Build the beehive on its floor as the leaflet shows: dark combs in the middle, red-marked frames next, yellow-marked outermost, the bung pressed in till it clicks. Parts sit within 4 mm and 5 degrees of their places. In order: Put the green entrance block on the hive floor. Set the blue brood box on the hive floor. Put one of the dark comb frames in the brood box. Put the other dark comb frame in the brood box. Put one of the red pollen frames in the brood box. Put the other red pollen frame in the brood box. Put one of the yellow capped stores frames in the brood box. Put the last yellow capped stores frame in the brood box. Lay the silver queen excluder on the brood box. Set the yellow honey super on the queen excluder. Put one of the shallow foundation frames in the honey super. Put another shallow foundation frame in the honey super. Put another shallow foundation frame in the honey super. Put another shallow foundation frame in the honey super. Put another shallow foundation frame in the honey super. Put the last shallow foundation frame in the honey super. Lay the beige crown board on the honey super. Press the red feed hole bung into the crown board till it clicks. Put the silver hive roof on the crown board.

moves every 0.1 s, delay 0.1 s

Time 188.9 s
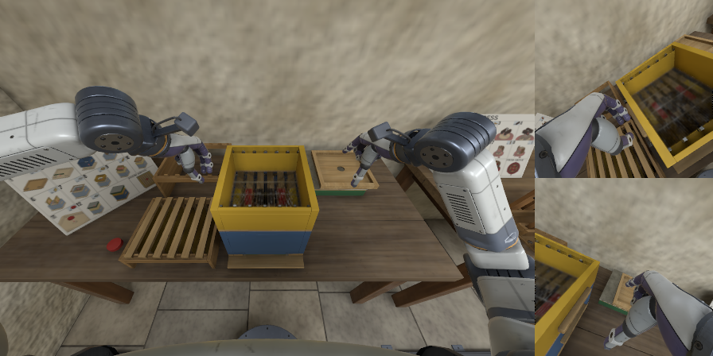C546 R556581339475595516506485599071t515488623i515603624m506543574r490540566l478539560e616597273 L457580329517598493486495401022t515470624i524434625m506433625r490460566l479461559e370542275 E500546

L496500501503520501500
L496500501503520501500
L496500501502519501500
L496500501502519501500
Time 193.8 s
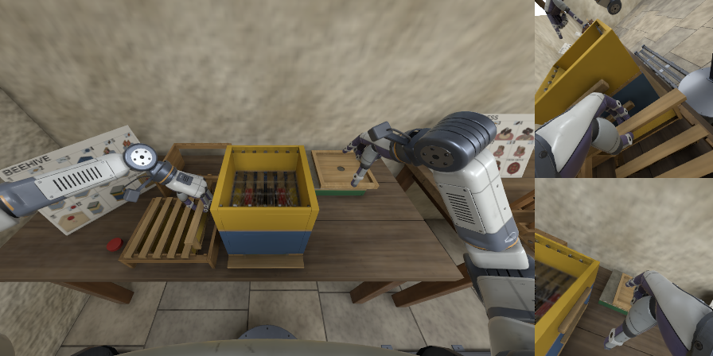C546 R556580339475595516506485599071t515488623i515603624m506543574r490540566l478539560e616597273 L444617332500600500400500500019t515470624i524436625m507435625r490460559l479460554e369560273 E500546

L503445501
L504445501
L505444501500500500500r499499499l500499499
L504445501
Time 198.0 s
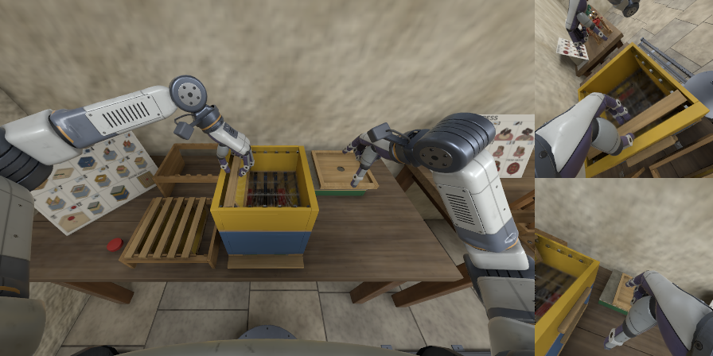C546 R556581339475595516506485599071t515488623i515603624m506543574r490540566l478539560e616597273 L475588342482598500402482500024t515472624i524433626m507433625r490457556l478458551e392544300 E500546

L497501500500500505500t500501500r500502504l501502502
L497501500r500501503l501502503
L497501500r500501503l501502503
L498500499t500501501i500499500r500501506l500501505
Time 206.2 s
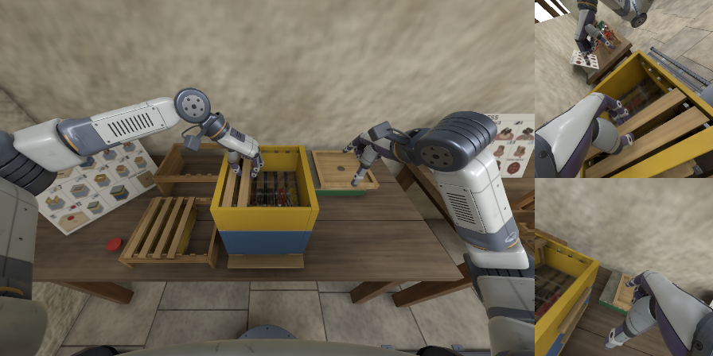C546 R556580339475595516506485599071t515488623i515603624m506543574r490540566l478539560e616597273 L484590341499600503400499499019t515471624i524437625m506437625r490458556l478458551e391548300 E500546

hold
Lt501491498i499504499m500504498
Lt500501500i500501500m500501500
Lt500502500i500498500m500498500
Lt500503500i500497500m500496500
hold
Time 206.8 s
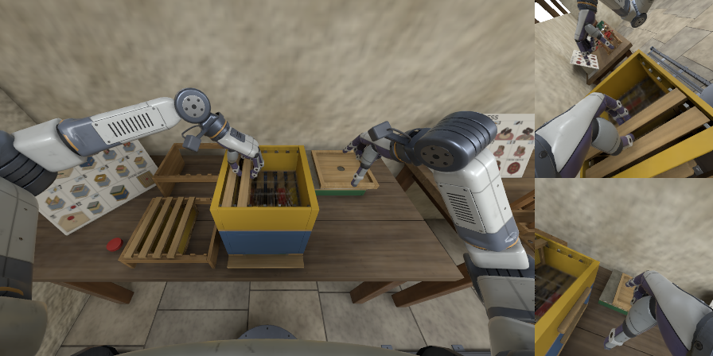C546 R556580339475595516506485599071t515488623i515603624m506543574r490540566l478539560e616597273 L484590341499600503400499499022t515473624i524436625m506435626r490458556l478458551e391548300 E500546

Li500498500
hold
Lt500503500
hold
L499499500t500504500
L499493500
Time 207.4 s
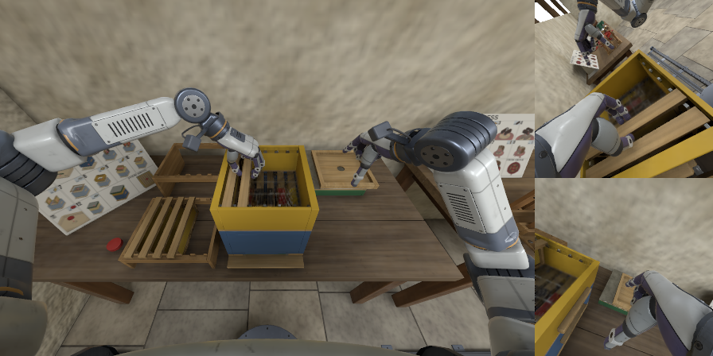C546 R556580339475595516506485599071t515488623i515603624m506543574r490540566l478539560e616597273 L484590341499600503400499499025t515473624i524433625m506433626r490458556l478458551e391548300 E500546

L499483500t500504501
L496475499t500504501
L490472498t500500501i500499500m500499500r500501502l500501501e494487494
L477477497499500500500t500498500r500503503l501503503e488490489
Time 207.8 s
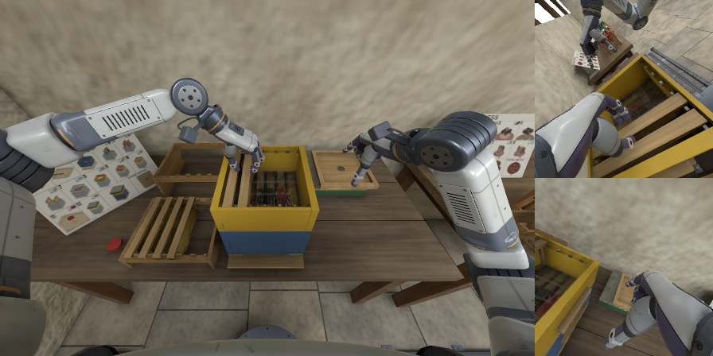C546 R556580339475595516506485599071t515488623i515603624m506543574r490540566l478539560e616597273 L483584341499600503400499499029t515477624i524433625m506433626r490458556l478458551e391546300 E500546

L463489495t500497500r500501506l500502505e477499480
L451498493498501499500r500500504e470507473
L445501492r500501503l500500502e469508469
L446506492i499500500r500500502l501500502e471509468
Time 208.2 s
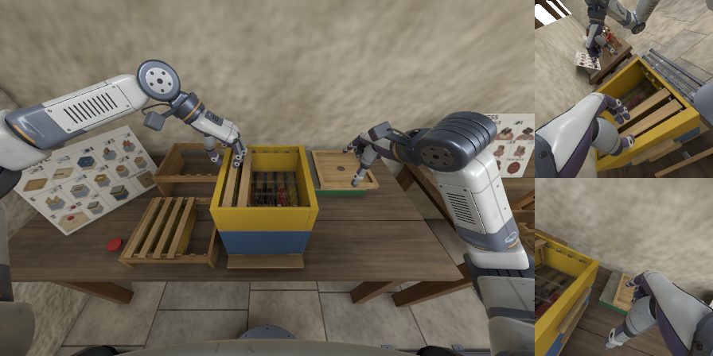C546 R556581339475595516506485599071t515488623i515603624m506543574r490540566l478539560e615597273 L469578339499600502400499499028t515475625i524432625m506432626r490460561l478461555e382545292 E500546

L448513492498500500500r500500502e475509469
L455524493r500500502e479510471
L462536495r500500502l500500502
L469544496
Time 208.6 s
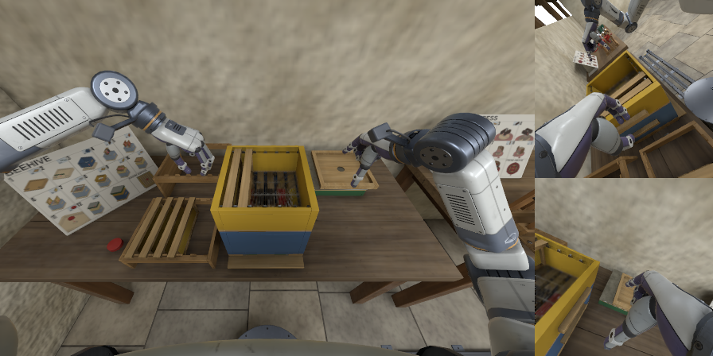C546 R556581339475595516506485599071t515488623i515603624m506543574r490540566l478539560e616597273 L448584336500600500400500500027t515474625i523432625m506432626r491460564l479461557e371549279 E500546

L473548496r500500502l500500502
L475550496
L476551496
L477549497e495511488
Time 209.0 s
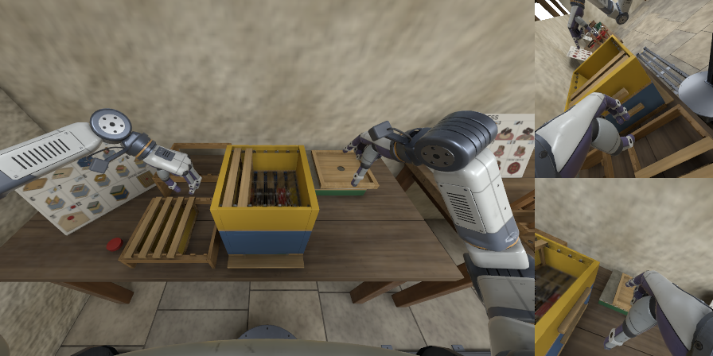C546 R556580339475595516506485599071t515488623i515603624m506543574r490540566l478539560e616597273 L436603334500600500400500500027t515474625i523432625m506432626r491460566l479461559e367555270 E500546

L477549497e496509490
L477550497e497511491
L477551496e499512495
L482548497
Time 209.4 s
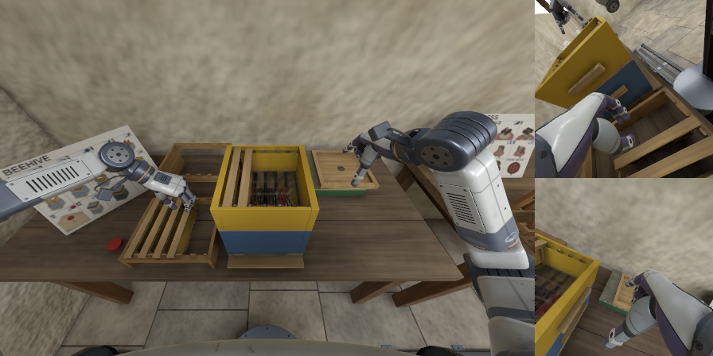C546 R556580339475595516506485599071t515488623i515603624m506543574r490540566l478539560e616597273 L426624333500600500400500500027t515474625i523432625m506432626r491460566l479461560e365560266 E500546

L489545498
L496536499
L499525500
L500514500
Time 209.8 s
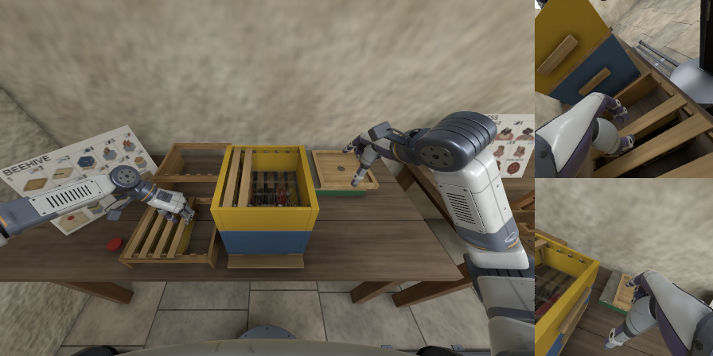C546 R556580339475595516506485599071t515488623i515603624m506543574r490540566l478539560e616597273 L421642332500600500400500500027t515474625i523432625m506432626r491460566l479461560e366565267 E500546

L500505500
hold
hold
Lt500494500i500505500m500506500
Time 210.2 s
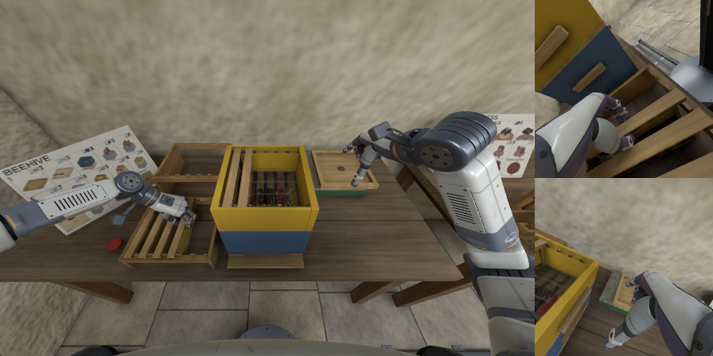C546 R556580339475595516506485599071t515488623i515603624m506543574r490540566l478539560e616597273 L421646332500600500400500500027t515474625i523432625m506432626r491460566l479461560e366567267 E500546

hold
L500499500t500494500i500505500m500506500
Lt500496499i500502500m500502499
Lt501489496i500504498m500505497r500499498l500500498
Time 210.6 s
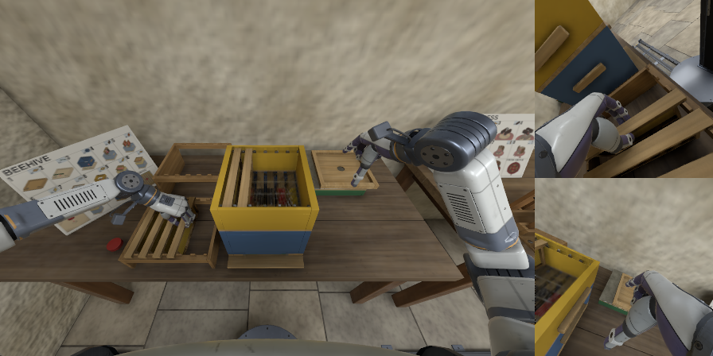C546 R556580339475595516506485599071t515488623i515603624m506543574r490540566l478539560e616597273 L421646332500600500400500500021t515472625i524436626m506436626r491460566l479461560e366567267 E500546

L500498500t502483494i499507497m500507496r500500497
L500489500t502482494i499508497m500509496l501500497
L500477500r500500497
L500463501r500500497l501499497
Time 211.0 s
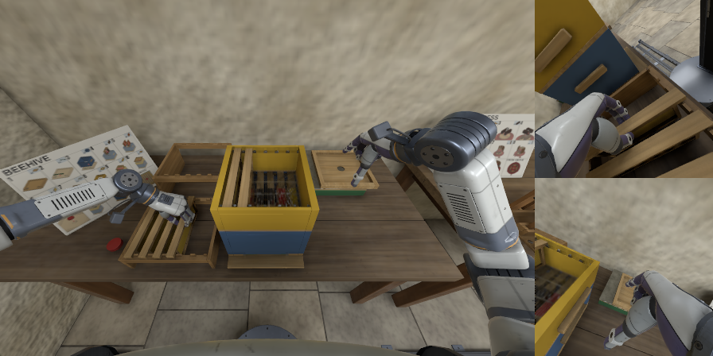C546 R556580339475595516506485599071t515488623i515603624m506543574r490540566l478539560e616597273 L421643332500600500400500500019t515470624i524436625m507436625r491460564l479461557e366566267 E500546

L500452500e495482494
L501445500r499500497l500500498
L502445500l500500498
L507445501r500500497l500500498
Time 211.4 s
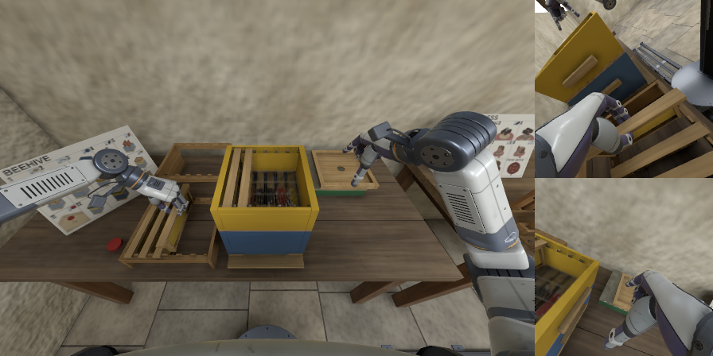C546 R556581339475595516506485599071t515488623i515603624m506543574r490540566l478539560e616597273 L421626332500600501400500500019t515470624i524436625m507436625r490460561l479460554e364560264 E500546

L513446502
L521447503r500499498l500499498
L525450504
Re500501500 L526451504e507486517
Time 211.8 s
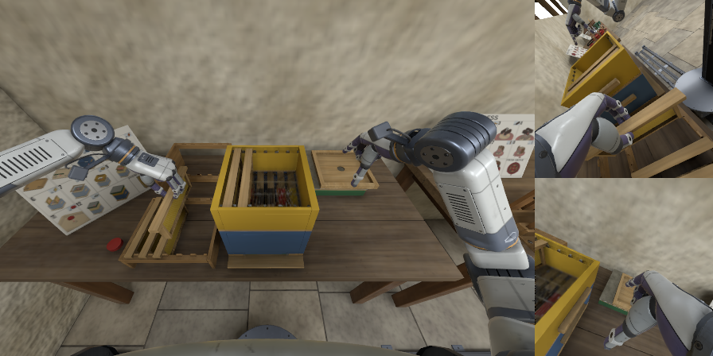C546 R556581339475595516506485599071t515488623i515603624m506543574r490540566l478539560e616597273 L427601333500600500400500500019t515470624i524436625m507436625r490460557l479460552e364555265 E500546

L526451504r500499499l500499499e509484519
L526450503e510482519
L527451503
L530452504r499498499
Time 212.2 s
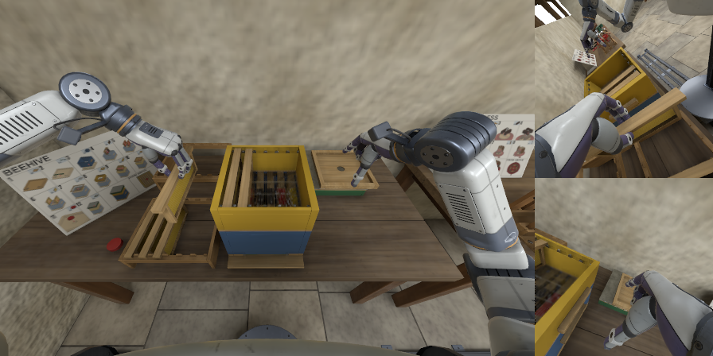C546 R556581339475595516506485599071t515488623i515603624m506543574r490540566l478539560e616597273 L437583334500600500400500500019t515470624i524436625m507436625r490459556l478458551e368549272 E500546

L534458505
L542468506
L549479507e525485530
L553489507500501499500e528485530
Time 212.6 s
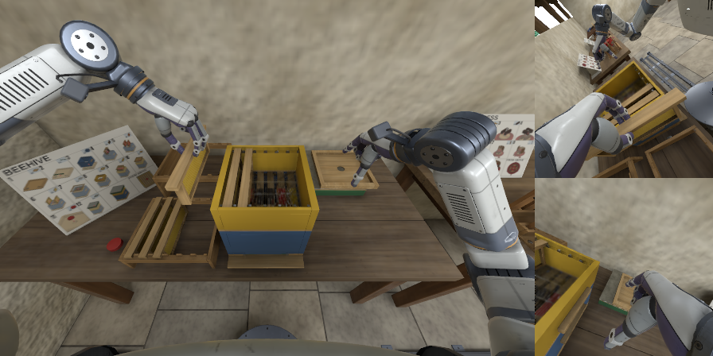C546 R556580339475595516506485599071t515488623i515603624m506543574r490540566l478539560e616597273 L451565336500600500400500500019t515470624i524436625m507436625r490457556l478458551e375542283 E500546

L555495507
L556500507
L556500507
L552500507e534491524
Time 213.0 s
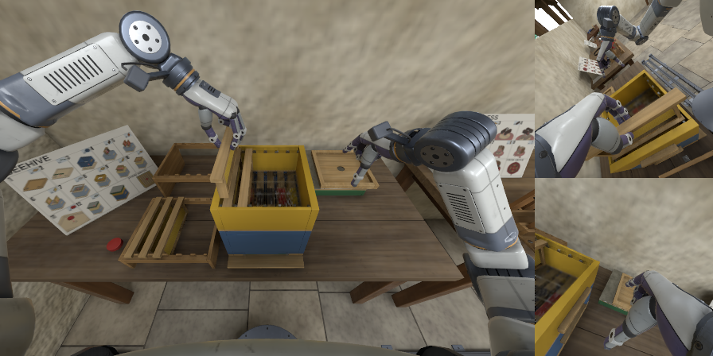C546 R556580339475595516506485599071t515488623i515603624m506543574r490540566l478539560e616597273 L474563339500600500400500501019t515470624i524436625m507436625r490457556l478458551e388538295 E500546

L546501506
L532504504
L518507502
L506505501
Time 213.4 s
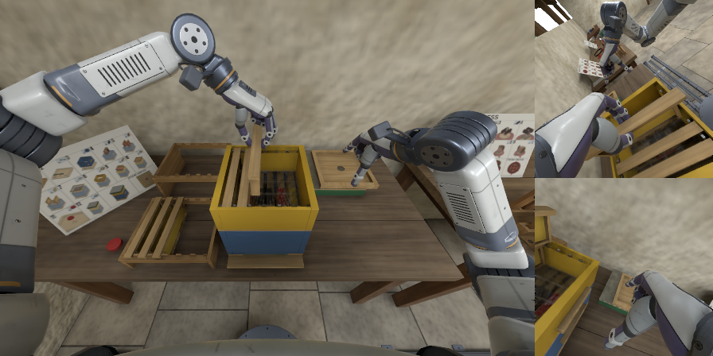C546 R556580339475595516506485599071t515488623i515603624m506543574r490540566l478539560e615597273 L492563341500600500400500501019t515470624i524436625m507436625r490457556l478458551e400535304 E500546

L501502500
hold
hold
L500506500
